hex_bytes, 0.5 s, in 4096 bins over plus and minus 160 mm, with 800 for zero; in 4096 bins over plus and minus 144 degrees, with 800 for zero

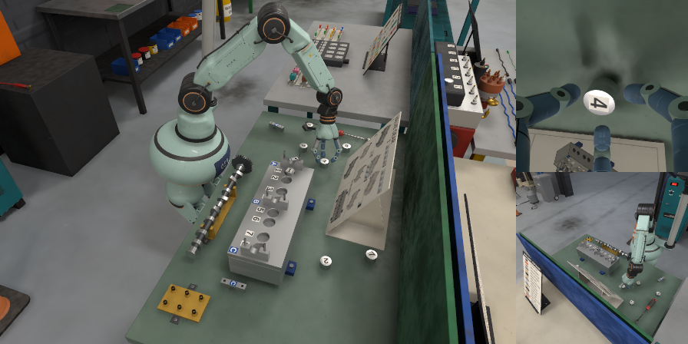R 251 905 1108, 0 97 -26, 86 14 49, 49, tips 0 -32 147, 28 16 147, -28 16 147. Base. Camera 945, -1 66 75, 100 2 0

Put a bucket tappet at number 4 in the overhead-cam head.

8328158AE800800800AB58008278007E67EC80081A7EC800800800800
